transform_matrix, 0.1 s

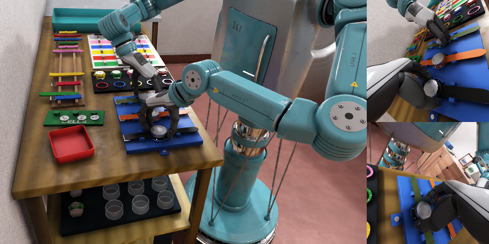R 397 -118 839, 0 0 -100, -50 87 0, 52, tips 15 13 124, 24 80 125, 6 80 125. L 435 56 837, 0 0 -100, -50 87 0, 52, tips 15 -13 124, 23 -80 126, 6 -80 126. Base. Camera 735 593 1297, -47 -67 -57, -86 51 11
right matrix: -0.865 -0.501 0.004 0.397 -0.501 0.865 0.003 -0.118 -0.005 0.001 -1.000 0.839; gripper: 0.052; thumb: 0.015 0.013 0.124; index: 0.024 0.080 0.125; middle: 0.006 0.080 0.125
left matrix: -0.867 -0.498 0.002 0.435 -0.498 0.867 -0.001 0.056 -0.001 -0.002 -1.000 0.837; gripper: 0.052; thumb: 0.015 -0.013 0.124; index: 0.023 -0.080 0.126; middle: 0.006 -0.080 0.126
base: 0.000 0.000 0.000

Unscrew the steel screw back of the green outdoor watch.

right matrix: -0.909 -0.416 0.004 0.397 -0.416 0.909 0.003 -0.118 -0.005 0.001 -1.000 0.840; thumb: 0.016 0.012 0.124
left matrix: -0.907 -0.420 0.002 0.435 -0.420 0.907 -0.001 0.056 -0.001 -0.002 -1.000 0.837; gripper: 0.053; middle: 0.006 -0.080 0.125
